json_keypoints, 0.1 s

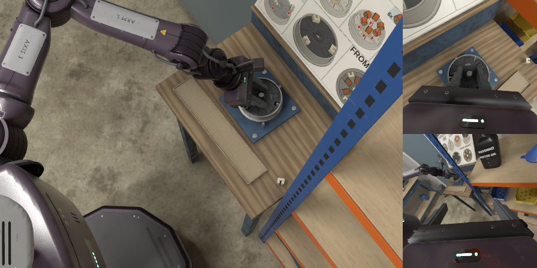R 348 -391 316, 52 69 -51, 54 -72 -43, 110. L 621 159 74, 50 -33 -80, -55 -83 0, 33. Base. Camera 332 -192 1291, 9 26 -96, 89 -46 -4
{"right": {"points": [286.2, -473.6, 377.0, 313.0, -344.0, 343.8, 383.1, -438.1, 287.8]}, "left": {"points": [560.6, 199.2, 169.8, 606.3, 137.1, 74.2, 635.5, 181.1, 74.1]}, "base": [0.0, 0.0, 0.000]}

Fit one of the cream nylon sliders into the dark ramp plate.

{"right": {"points": [286.1, -473.6, 377.1, 312.9, -344.0, 343.9, 383.0, -438.1, 287.9]}, "left": {"points": [561.0, 199.3, 176.0, 606.8, 137.1, 80.4, 636.0, 181.1, 80.4]}}
